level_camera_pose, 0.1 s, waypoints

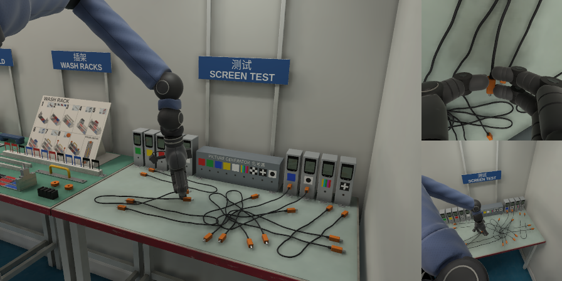R -89 494 987, 12 99 7, -19 -4 98, 4, tips 0 -16 159, 15 9 160, -15 13 160. Base. Camera 543, 0 30 95, 100 -2 0
R478623497512599507481496598004t500500500i500500500m500500500 B500500500

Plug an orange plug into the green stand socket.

R478620499511599507467497594000t500519488i500485491m500484492 B500501500
